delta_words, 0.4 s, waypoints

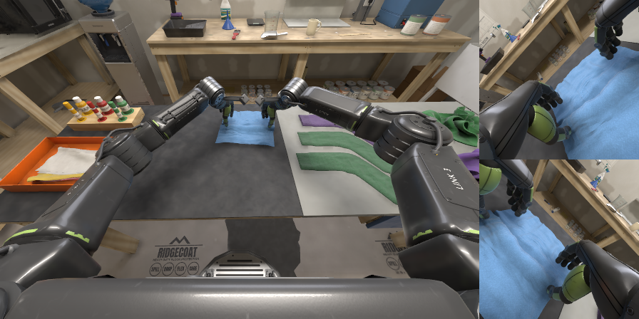R 122 449 567, -2 100 5, -25 -5 97, 47, tips 15 16 124, 21 78 125, 4 78 125, -13 78 122, -28 80 110. L -50 450 576, 0 100 6, -21 5 -98, 47, tips 15 -16 124, 21 -78 126, 4 -78 125, -13 -78 122, -27 -80 110. Base. Head 0 52. Camera 495, 0 79 61, 100 0 0

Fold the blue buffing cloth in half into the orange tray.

R left 1 down 4 near 1 tipnear 1 cw 1 open 22t500488500i500512500m500511500r500511500l501509500 L down 3 tipnear 1 close 8t500495500i500503500m500503500r500503500l500503500 E500500
